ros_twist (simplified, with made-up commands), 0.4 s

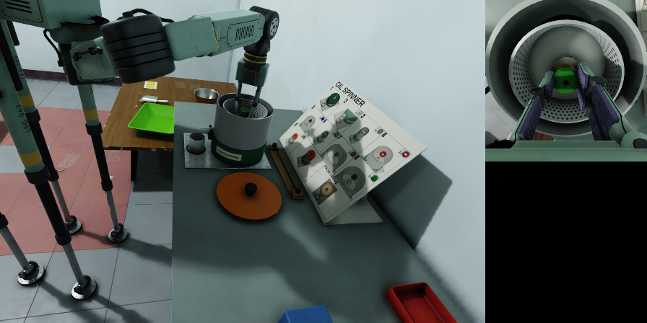R 659 89 160, 0 0 -100, 99 -12 0, 32. Base. Camera 679 -647 505, 1 80 -59, 98 12 17

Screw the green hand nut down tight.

twist: {linear: {x: -0.001, y: 0.000, z: -0.001}, angular: {x: 0.02, y: 0.01, z: -1.96}}
gripper: {position: 0.024}
cmd_vel: {linear: {x: 0.000, y: 0.000}, angular: {z: 0.000}}
